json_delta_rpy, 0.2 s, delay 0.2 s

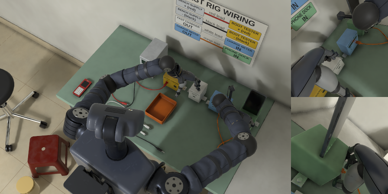R 621 -283 34, 8 -17 -98, 15 -97 18, 10, tips 17 29 106, 17 65 108, 6 44 73, -10 40 64, -22 40 58. L 559 11 158, -22 -17 -96, -85 51 11, 96, tips 15 12 123, 21 -106 124, 4 -106 125, -13 -107 122, -28 -104 102. Base. Camera -230 -374 1569, 39 33 -86, 59 -80 -3

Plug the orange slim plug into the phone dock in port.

{"right": {"position": {"x": -7.3, "y": 0.3, "z": -1.4}, "rotation": {"roll": 3.4, "pitch": 0.7, "yaw": -2.1}, "little": {"little_x": 0.6, "little_y": -0.5, "little_z": 1.1}}}
